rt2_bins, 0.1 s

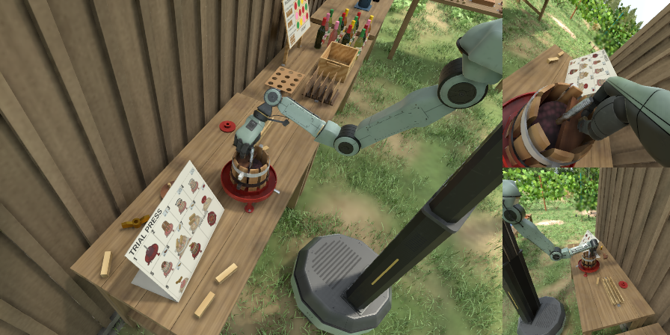R 579 357 209, 9 15 -99, -18 98 13, 1, tips 19 41 148, 22 68 150, 8 54 76, -14 52 67. Base. Camera -54 993 1158, 44 -48 -75, -67 -74 8

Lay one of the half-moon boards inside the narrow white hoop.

0 128 127 123 128 128 128 255 128 128 128 128 128 128 128 128 128 128 128 128 128 128 128
